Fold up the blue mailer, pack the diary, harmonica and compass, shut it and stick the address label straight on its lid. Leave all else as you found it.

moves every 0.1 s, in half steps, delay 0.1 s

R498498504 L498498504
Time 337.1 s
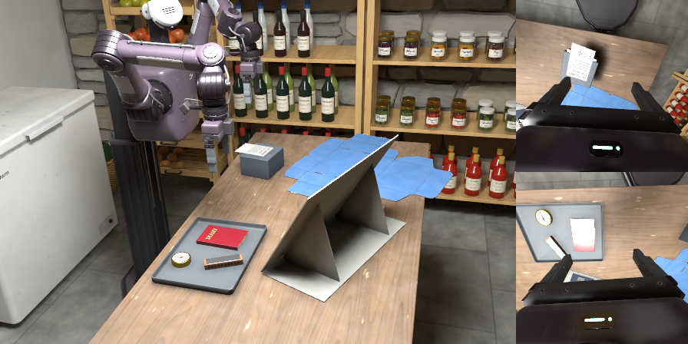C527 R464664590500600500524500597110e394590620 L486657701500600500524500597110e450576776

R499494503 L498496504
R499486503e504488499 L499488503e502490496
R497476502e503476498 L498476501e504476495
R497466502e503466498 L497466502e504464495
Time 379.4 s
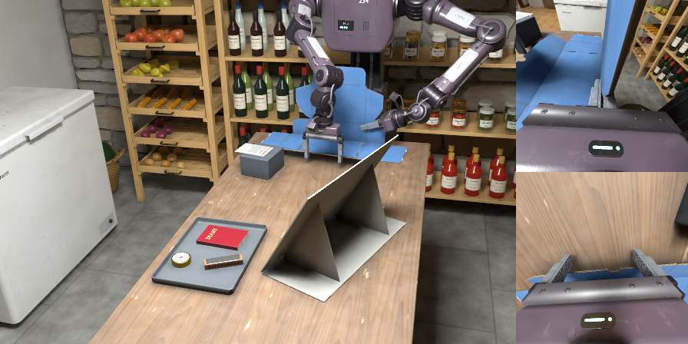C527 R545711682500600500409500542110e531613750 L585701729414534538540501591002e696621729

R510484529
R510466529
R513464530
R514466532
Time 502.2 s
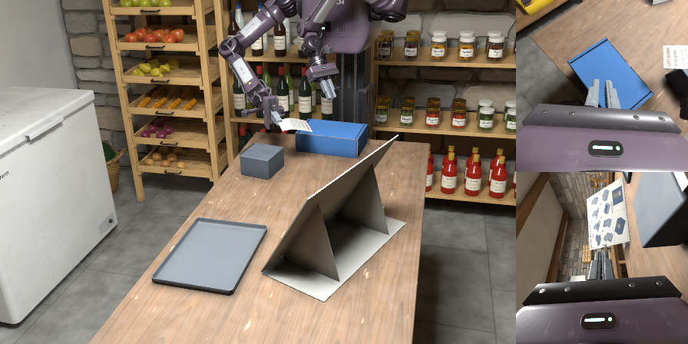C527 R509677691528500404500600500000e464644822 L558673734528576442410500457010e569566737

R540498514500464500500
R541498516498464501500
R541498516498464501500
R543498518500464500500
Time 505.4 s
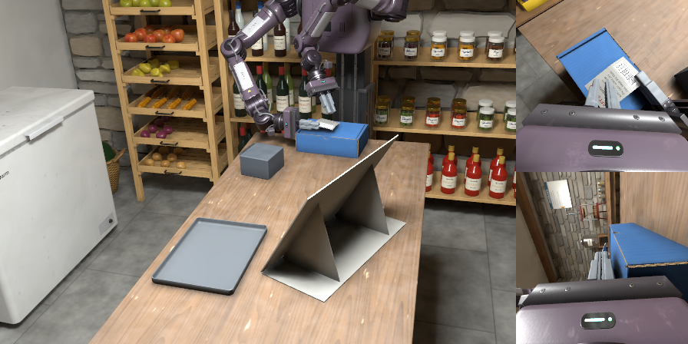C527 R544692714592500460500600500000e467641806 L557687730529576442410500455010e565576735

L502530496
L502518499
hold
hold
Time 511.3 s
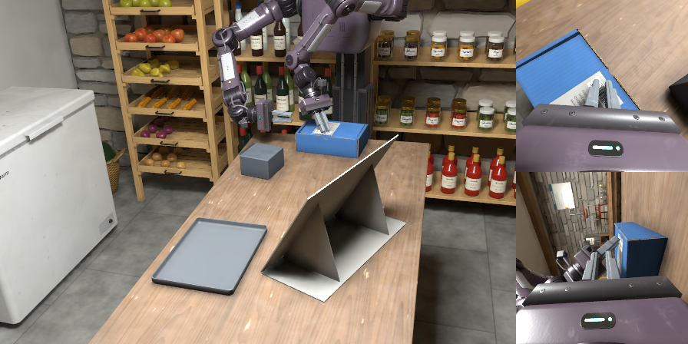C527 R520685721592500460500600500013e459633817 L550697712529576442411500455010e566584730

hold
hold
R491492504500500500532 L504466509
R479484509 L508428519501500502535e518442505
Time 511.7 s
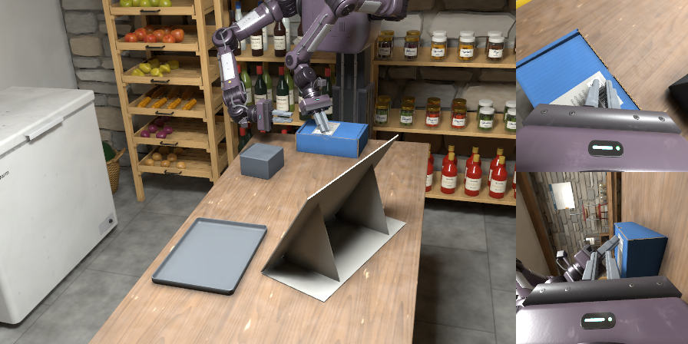C527 R520685721592499460500600500013e459633817 L550696712529576442410501455010e566584730

R475480514 L509406525e519420518
R481482515 L510406534e516416532
R489488509 L509410535e518412546
L509418532e521428539
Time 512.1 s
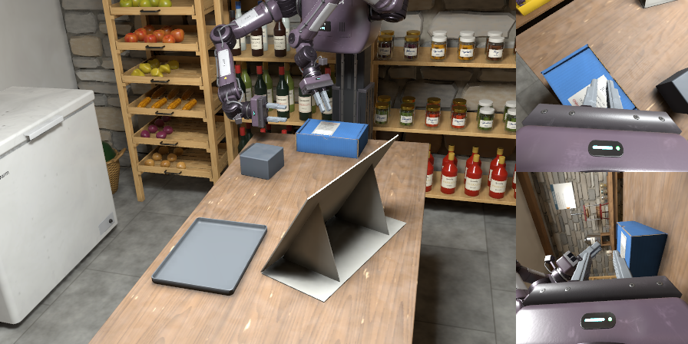C527 R515681724592499460500600500044e457631820 L552676718528576442410500456022e570568734

L508450519e515462519
L505484504
hold
hold
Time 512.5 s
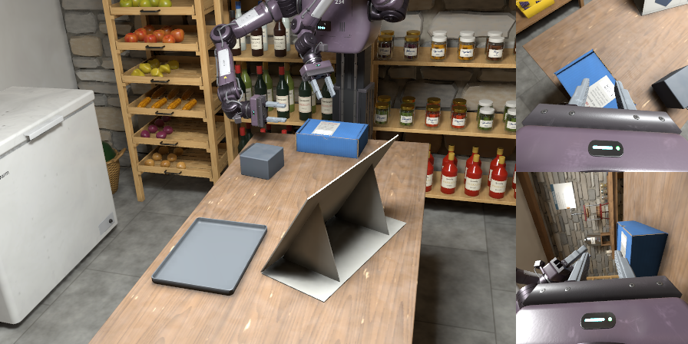C527 R515681723592499460500600500045e457630820 L552668721529576442410500455045e574558739

hold
R502498503
hold
hold
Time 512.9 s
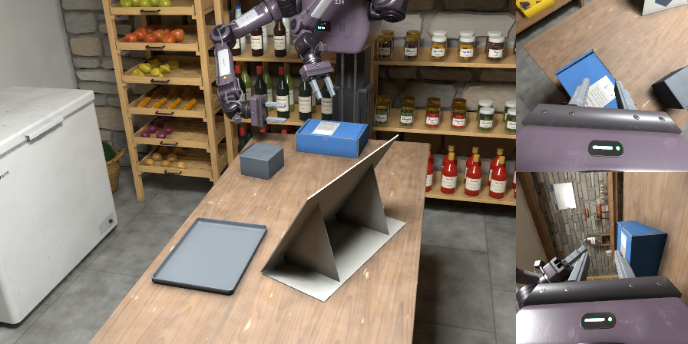C527 R514681724592499460500600500045e457630820 L552668721529576442411500455045e574558739

hold
hold
hold
hold
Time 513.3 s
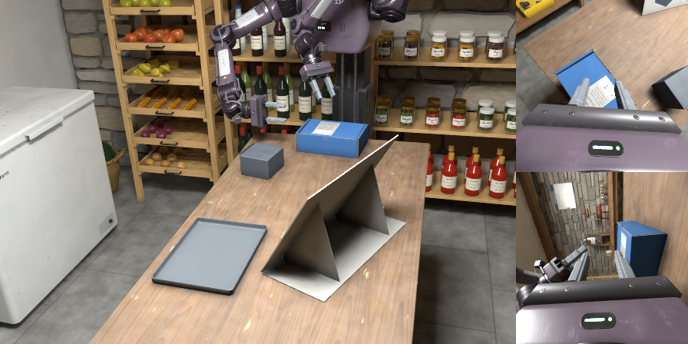C527 R514681724592499460500600500045e457630820 L552668721529576442410500455045e574558739

hold
hold
hold
hold
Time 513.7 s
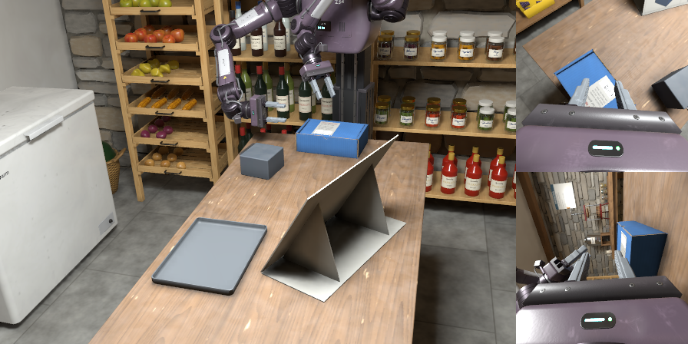C527 R514681724592499460500600500045e457630820 L552668721529576442411500455045e574558739

done
